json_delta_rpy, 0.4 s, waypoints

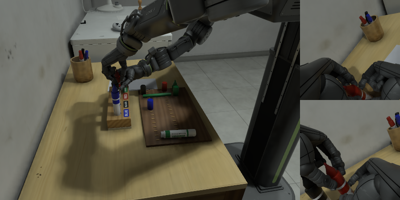R 565 12 828, 47 82 -33, 87 -50 1, 7, tips 13 25 104, 13 51 105, 5 37 53, -8 36 47, -18 35 43. L 566 16 866, -2 -6 -100, -93 36 0, 15, tips 14 -22 104, 20 -49 106, 5 -50 105, -8 -33 54, -18 -33 49. Base. Camera 555 682 1195, -13 -83 -54, -99 16 -1

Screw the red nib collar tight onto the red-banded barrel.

{"right": {"position": {"x": -0.2, "y": -0.3, "z": -0.1}, "rotation": {"roll": 0.1, "pitch": 0.1, "yaw": 0.0}, "grip": 0.00, "thumb": {"thumb_x": 5.7, "thumb_y": 35.5, "thumb_z": -18.9}, "index": {"index_x": 7.1, "index_y": -31.5, "index_z": -18.2}, "middle": {"middle_x": 0.0, "middle_y": 0.1, "middle_z": 0.0}, "ring": {"ring_x": -0.1, "ring_y": 0.1, "ring_z": -0.3}, "little": {"little_x": 0.3, "little_y": 0.0, "little_z": 0.0}}, "left": {"position": {"x": -0.9, "y": 0.4, "z": 0.3}, "rotation": {"roll": 3.5, "pitch": -1.0, "yaw": -27.6}, "grip": 0.00, "thumb": {"thumb_x": -1.6, "thumb_y": -13.5, "thumb_z": -3.5}, "index": {"index_x": -1.6, "index_y": 9.4, "index_z": -2.8}, "middle": {"middle_x": -0.1, "middle_y": 4.9, "middle_z": -2.1}, "ring": {"ring_x": 0.0, "ring_y": 0.1, "ring_z": -2.7}, "little": {"little_x": 0.7, "little_y": 0.0, "little_z": -2.9}}}
